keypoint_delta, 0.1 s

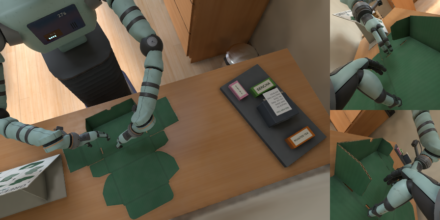R -323 923 193, 17 98 -12, 90 -11 42, 70, tips 13 -2 105, 17 80 106, 3 81 106. L -195 932 203, -2 100 4, 83 -1 56, 69, tips 13 1 104, 18 -80 106, 3 -81 105. Base. Camera 983, -3 94 34, 100 3 0

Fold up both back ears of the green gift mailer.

R514497475502500524480503480t500510500i500490500m500488500 L529495506471500499523499503t500487500i500511500m500512500 B500500500
